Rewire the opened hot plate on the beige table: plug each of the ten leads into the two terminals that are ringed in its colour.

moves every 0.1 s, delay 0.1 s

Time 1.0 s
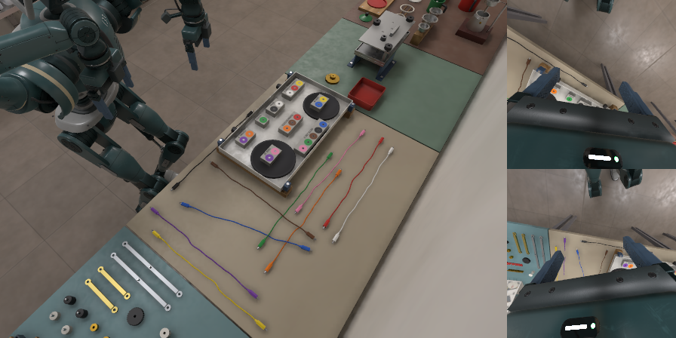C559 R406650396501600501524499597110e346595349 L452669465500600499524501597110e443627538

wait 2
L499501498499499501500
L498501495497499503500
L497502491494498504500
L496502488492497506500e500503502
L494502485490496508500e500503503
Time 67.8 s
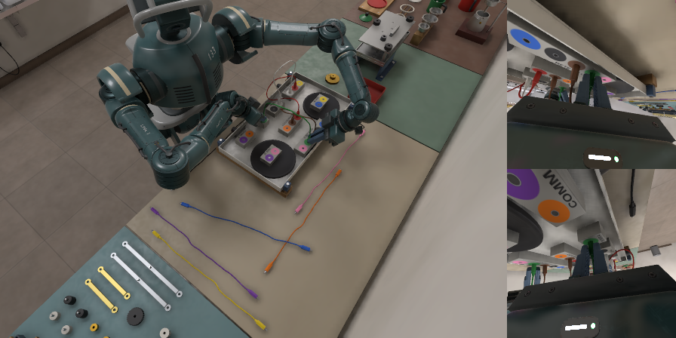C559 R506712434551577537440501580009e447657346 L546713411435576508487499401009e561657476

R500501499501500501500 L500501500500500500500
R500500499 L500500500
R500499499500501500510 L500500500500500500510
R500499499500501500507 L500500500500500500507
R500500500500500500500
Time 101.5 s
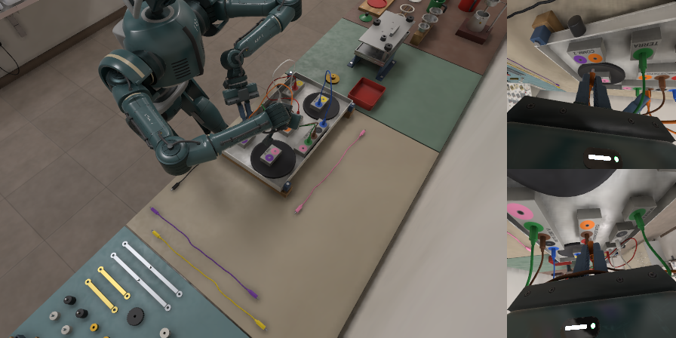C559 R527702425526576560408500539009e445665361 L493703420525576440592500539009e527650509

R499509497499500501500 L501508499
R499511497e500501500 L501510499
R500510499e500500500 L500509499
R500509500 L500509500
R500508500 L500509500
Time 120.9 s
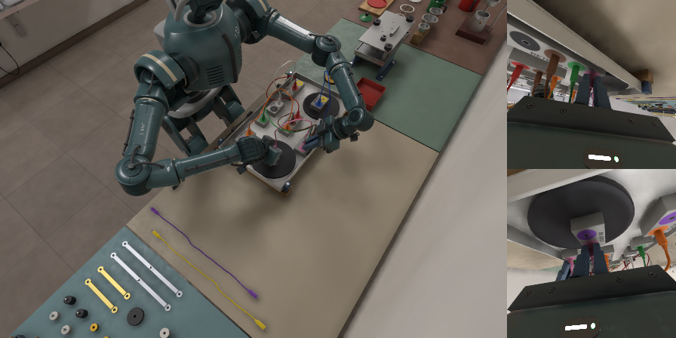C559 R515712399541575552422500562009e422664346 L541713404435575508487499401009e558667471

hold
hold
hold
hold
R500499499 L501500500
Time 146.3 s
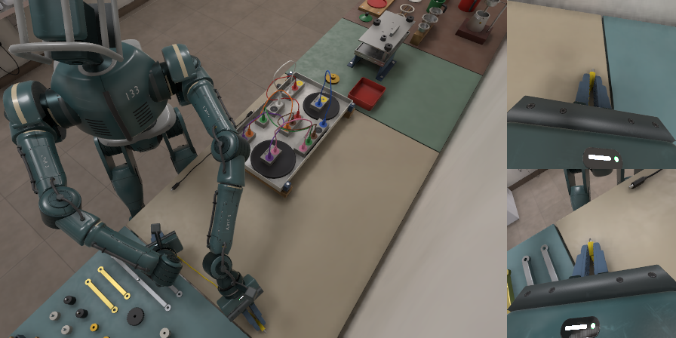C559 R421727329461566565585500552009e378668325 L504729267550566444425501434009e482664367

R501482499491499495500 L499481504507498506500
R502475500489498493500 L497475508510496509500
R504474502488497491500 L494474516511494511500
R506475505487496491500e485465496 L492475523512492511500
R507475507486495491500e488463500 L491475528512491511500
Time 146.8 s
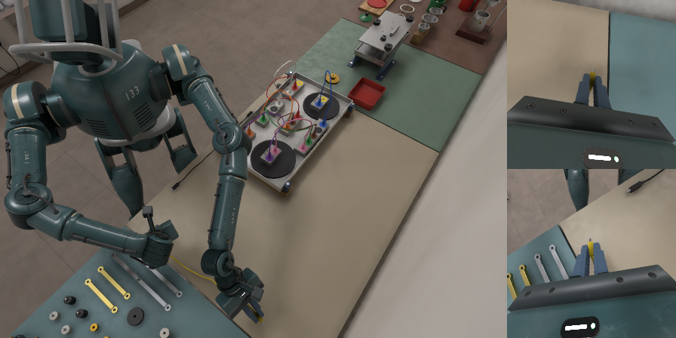C559 R423715330469583547583500556009e369652320 L502716273542582461431501427009e484656368

R508475508487495491500 L489475530511491512500
R508475508488496490500 L490476530511491513500
R508475508488496490500 L491476530510491513500
R508476509487495490500 L491476530510491513500
R510476509487495490500 L491475529510490513500
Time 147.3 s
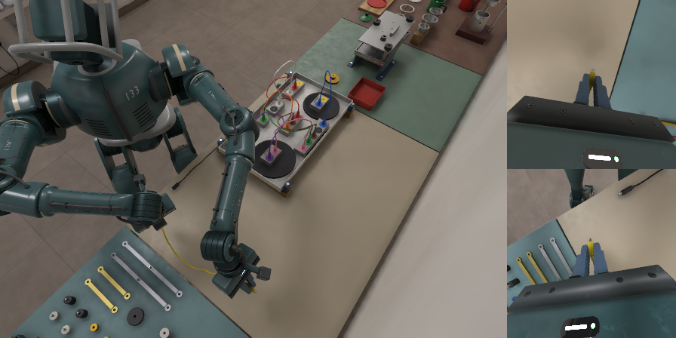C559 R427701334482596522577500563009e363635322 L496702290524596484444500417009e489647373

R510475509488495489500 L491476527509490514500
R510476510489495489500e492474509 L492476526508491514500
R511476511489495489500 L492476526508491514500
R511476510488495489500 L492475525508491515500
R511475511489495488500 L492476523507490515500
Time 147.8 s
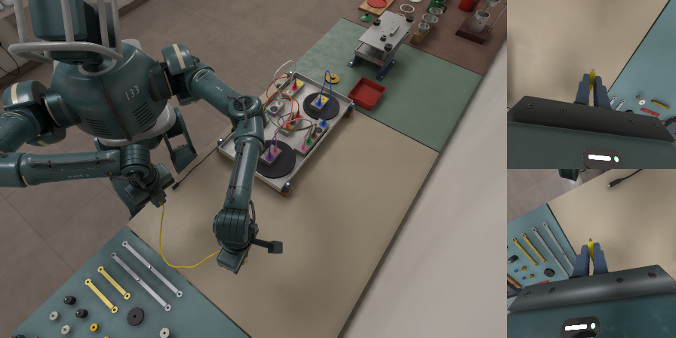C559 R433687340502600498571500571009e359622327 L491688304498600502460501409009e494642377

R512476512489495488500 L493477522506491515500
R513476512489495488500 L493476521506491515500
R513476512490495488500 L493475520506491515500e507493511
R513476513490495488500e496481514 L493476519505491516500
R514476513490495488500e497481515 L493476519504491516500
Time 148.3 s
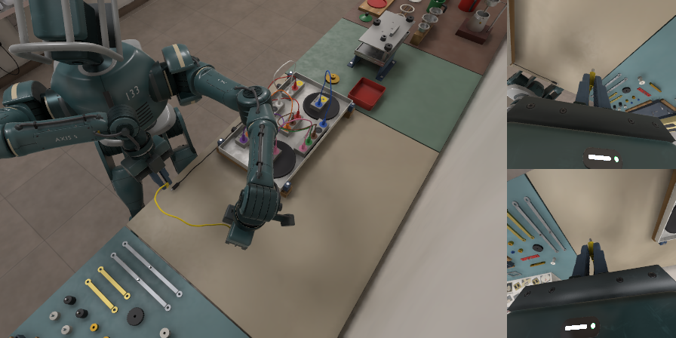C559 R440673347526594479564500577009e356612333 L486675316468594509476501403009e499639383

R515476514490495487500 L494476519503491516500
R514476514490496487500 L494476517503491516500
R514476513491496487500 L494477516503492516500
R513479512492495489500 L495479515502493514500
R510484509494496492500 L496484510501494510500
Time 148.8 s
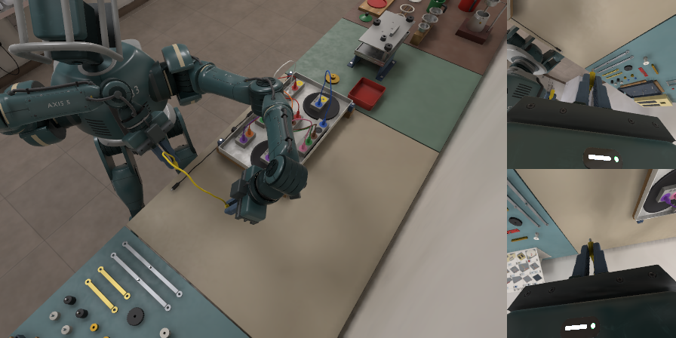C559 R448660354549580466557500582009e354604340 L483661325441580505492501400009e507641392

R506490506497498495500 L497491506501496506500
R502496502499499497500 L499496503501498503500
L500499501500500501500
R500500500
hold
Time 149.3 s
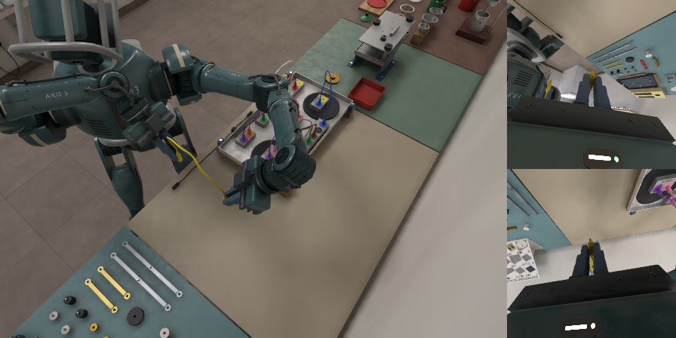C559 R449658356554576464555500583009e354603341 L482659327436577504496501400009e508641394

hold
hold
B499502500
B498504501
B496507502
B494509502
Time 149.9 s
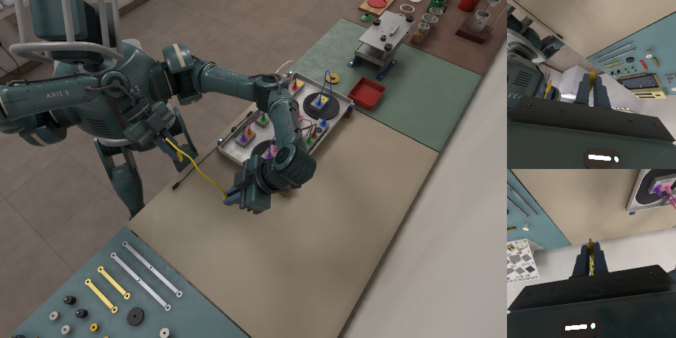C559 R450658357554576465555500584009e355603343 L483659328436577504496501400009e510641396

B493512502
B491515503
B489518504
B488520504
B487522505
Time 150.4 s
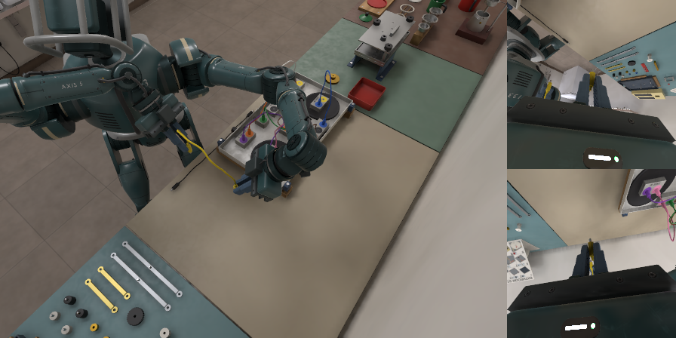C559 R456658364555576465554500584009e361603348 L489659335436577503497501400009e514641403

B485524505
B484527506
B483529506
B482530507
B481532507
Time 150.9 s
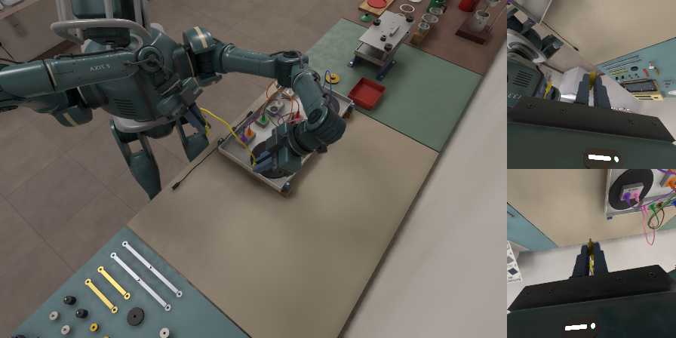C559 R467658379555576466552500585009e372603361 L501659351436577502499501400009e525641419

B480534507
B478535507
B478536508
B478537508
B477538508
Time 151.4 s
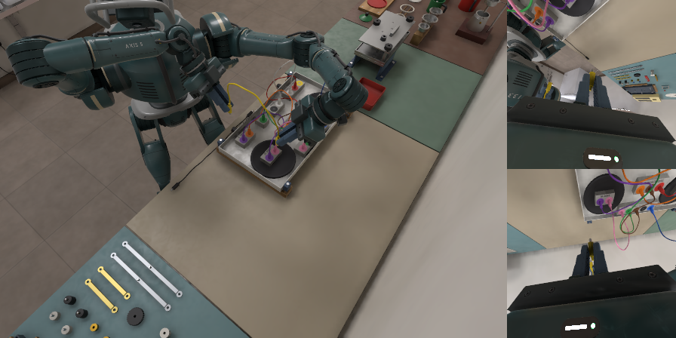C559 R481658399556576468550500587009e387603379 L516659372436577500502501400009e538641441

B477538508
B476539508
B477539508
B477539508
B477538509
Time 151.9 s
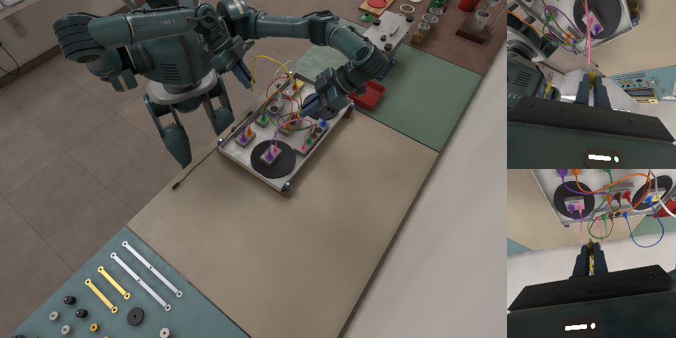C559 R498658425557576470547500588009e406603403 L534659399436577498505501400009e555641471

B477537508
B477537508
B478536508
B479535508
B480534507
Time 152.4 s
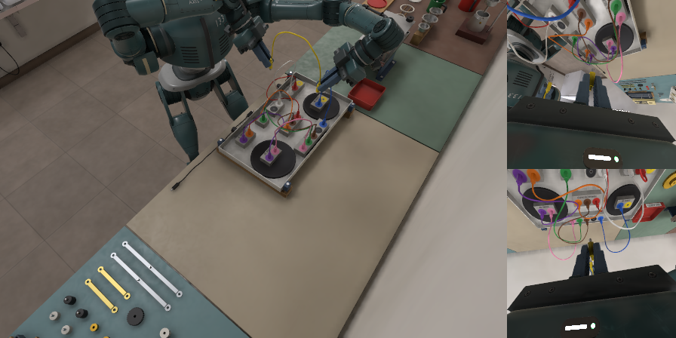C559 R512658448558576472544500590009e421603423 L549659423436577495508501400009e567641495

B480533507
B481531506
B483529506
B484527506
B485524505
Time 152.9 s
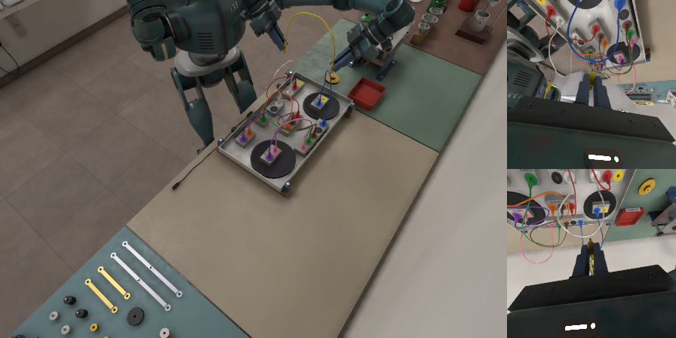C559 R523658467559576473542500591009e433603440 L561659444436577494511501401009e577641516

R500500500 B487522505
B488520504
B489518504
B491515503
B493512503
